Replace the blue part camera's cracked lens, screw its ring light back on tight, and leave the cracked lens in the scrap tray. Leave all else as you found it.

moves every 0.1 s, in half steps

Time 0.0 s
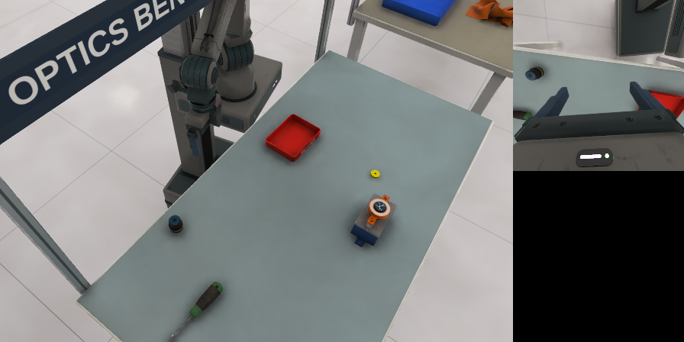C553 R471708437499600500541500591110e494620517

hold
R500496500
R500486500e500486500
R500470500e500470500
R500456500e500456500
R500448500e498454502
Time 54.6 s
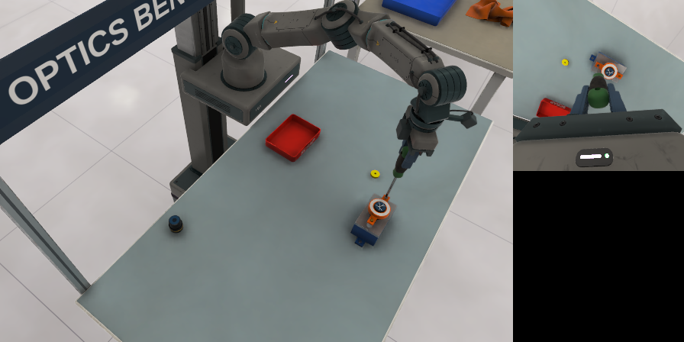C553 R595685402500600500482500402031e563646481

R502508500500572502500
R500520500
R500514500500506500500
R498508500
hold
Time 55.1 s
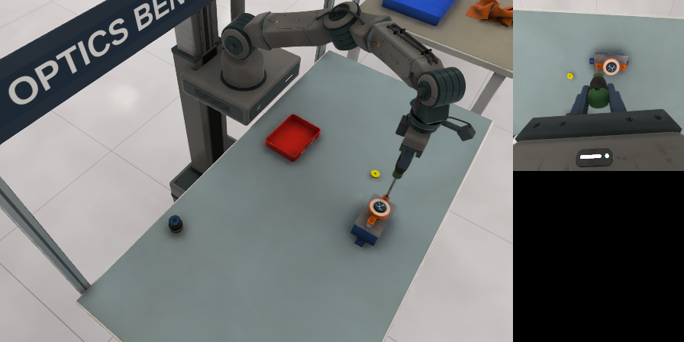C553 R595686402500600500452500412031e564647482

hold
hold
R498508498500454500500
R498508498500410500500
R499508496500384500500e495500495
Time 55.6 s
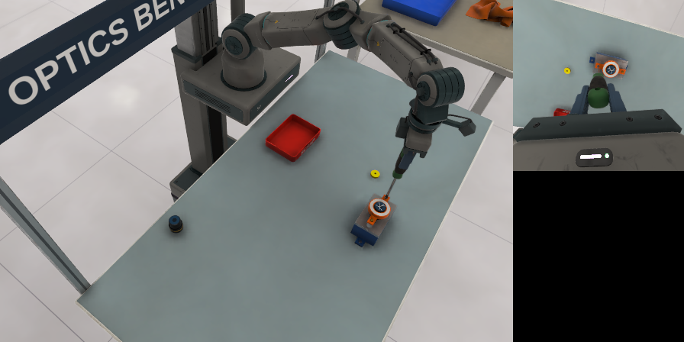C553 R595686402501600499478500402031e563646482

R499508496500384500500e497502492
R499508496500382500500
R500508500498382500500
R500508500498382500500
R502508500498382502500
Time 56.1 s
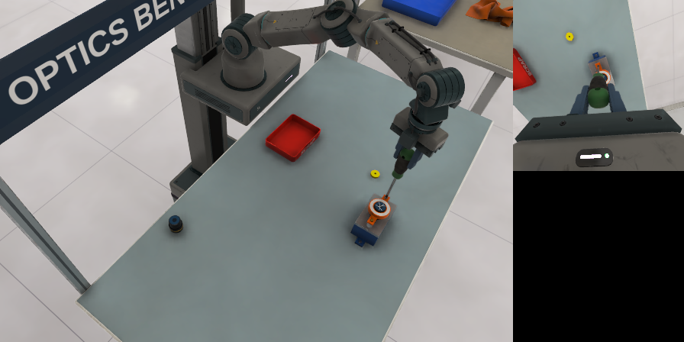C553 R595686402501600499570499428031e562644482

R500508498500382500500
R500508498500382500500e497500494
R500508498500382500500
R502508502498382502500
R500508500498382500500
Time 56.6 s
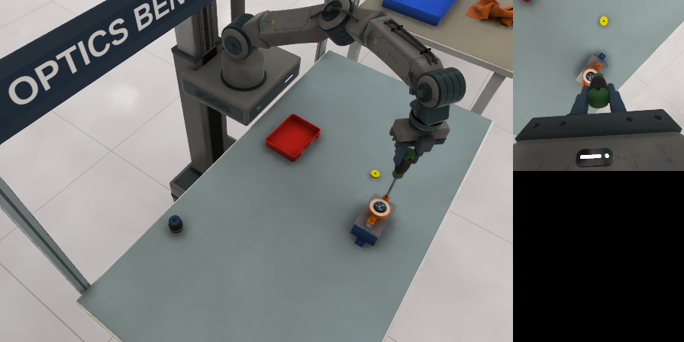C553 R595686402501600500598499520031e560643481

R500508498500382500500
R498508498500382500500
R498508498500382500500e495498497
R498508500498382500500
R502508500498382502500
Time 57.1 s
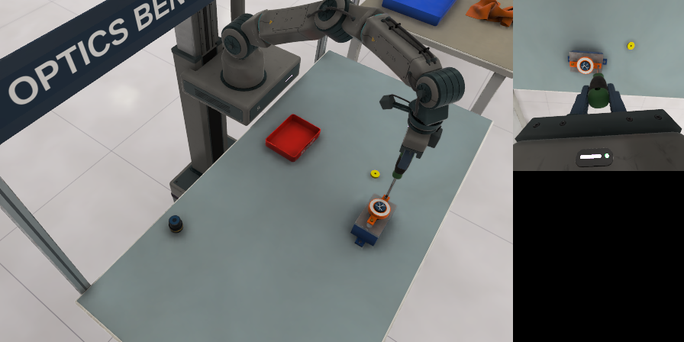C553 R595686402501600500536500593031e558640480

R502508500498382502500
R498506498500382500500
R498506498500382500500
R500506498500382500500
R500506500498382500500e496494499
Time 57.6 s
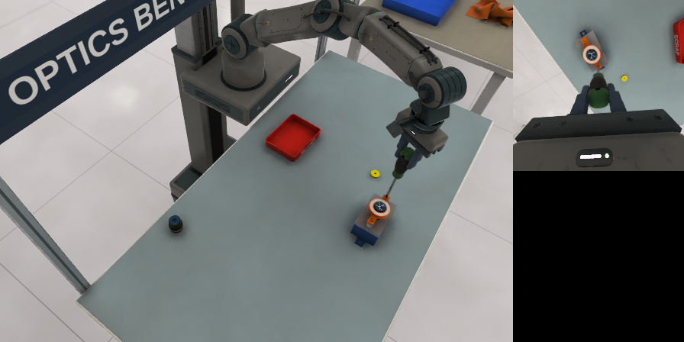C553 R596686402500600500441500581031e554639479

R495506497500382498500
R496506501498382498500
R500506500498388500500
R500506500498426500500
R498506498500468500500
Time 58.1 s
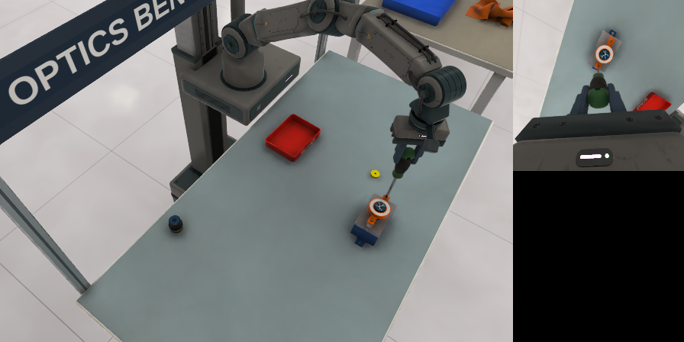C553 R595686402500600500400500504031e552636478

hold
R502506498500498502500
hold
hold
hold
